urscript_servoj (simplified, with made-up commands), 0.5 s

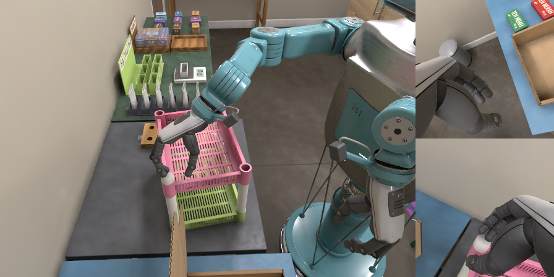R joints 103 -1 -82 53 55 -68 82, 695 46 260, 16 33 -93, 96 -29 6, 36, tips 15 21 124, 21 73 125, 5 69 122. L joints 143 55 -119 123 101 -97 156, 428 280 258, 16 -34 -93, 4 -94 35, 28, tips 15 -26 124, 22 -68 125, 4 -69 125. Torso joints 265. Base. Camera 744 469 742, -21 -71 -68, -96 29 -1
right: servoj([1.8050, -0.0190, -1.4373, 0.9183, 0.9625, -1.1885, 1.4227])
right: rq_move(160)
right: set_thumb([0.015, 0.021, 0.124])
right: set_index([0.021, 0.073, 0.125])
right: set_middle([0.005, 0.069, 0.122])
left: servoj([2.4970, 0.9654, -2.0821, 2.1394, 1.7558, -1.6875, 2.7290])
left: rq_move(181)
left: set_thumb([0.015, -0.026, 0.124])
left: set_index([0.022, -0.068, 0.125])
left: set_middle([0.004, -0.069, 0.125])
set_torso([0.265])
set_base([0.000, 0.000, 0.0000])

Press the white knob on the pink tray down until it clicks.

right: servoj([1.8343, -0.0097, -1.4360, 0.9162, 1.0222, -1.2110, 1.3996])
right: rq_move(140)
right: set_thumb([0.015, 0.020, 0.124])
right: set_middle([0.002, 0.083, 0.130])
left: servoj([2.5022, 0.9642, -2.0786, 2.1375, 1.7609, -1.6922, 2.7280])
left: set_thumb([0.016, -0.026, 0.124])
left: set_index([0.022, -0.069, 0.125])
set_torso([0.263])
set_base([0.000, 0.000, 0.0002])
